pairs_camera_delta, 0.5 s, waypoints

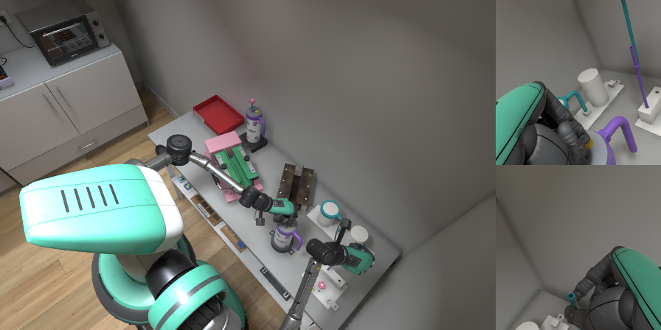R 374 272 927, 42 -4 91, 80 49 -35, 0, tips 15 37 124, 16 56 126, 6 44 71, -10 41 62, -21 39 57. L 162 230 1104, 29 71 64, -95 29 11, 0, tips 21 -44 80, 17 -47 124, 6 -43 74, -10 -40 66, -22 -39 60. Base. Camera 1265, 1 -59 -81

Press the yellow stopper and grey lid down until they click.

R: position x=-50 y=-85 z=-29 rotation rx=+0.0 ry=-9.8 rz=-12.9 grip=+1 thumb thumb_x=+0 thumb_y=+4 thumb_z=-1 index index_x=+0 index_y=-3 index_z=-1 middle middle_x=+0 middle_y=+0 middle_z=+0 ring ring_x=+0 ring_y=+0 ring_z=+0 little little_x=+0 little_y=+0 little_z=+0 | L: position x=-2 y=+13 z=+21 rotation rx=+0.1 ry=-1.1 rz=+0.7 thumb thumb_x=+0 thumb_y=+0 thumb_z=+1 index index_x=-1 index_y=-2 index_z=+1 middle middle_x=+0 middle_y=+0 middle_z=+0 ring ring_x=+0 ring_y=+0 ring_z=+0 little little_x=+0 little_y=-1 little_z=+0 | base forward=+0 left=+0 turn_left=+0.0
